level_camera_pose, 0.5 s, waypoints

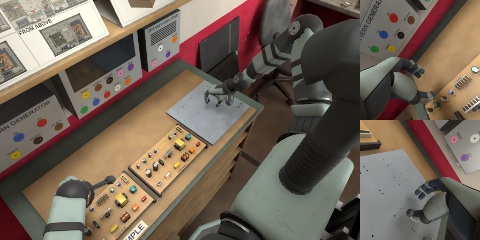R 171 829 772, -1 100 0, -83 -1 56, 33, tips 12 17 104, 20 63 105, 5 63 105, -8 34 55. L -287 749 305, 0 100 0, 75 0 -66, 44, tips 12 -11 104, 20 -67 105, 5 -67 106, -9 -34 55. Base. Camera 904, 2 78 63, 100 -3 0
R543707443499600500417499556033t500500500i500500500m500500500r500500500 L428687326500600500575500434044t500500500i500500500m500500500r500500500 B500500500

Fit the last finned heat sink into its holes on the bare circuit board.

R566708463500600499424500566033
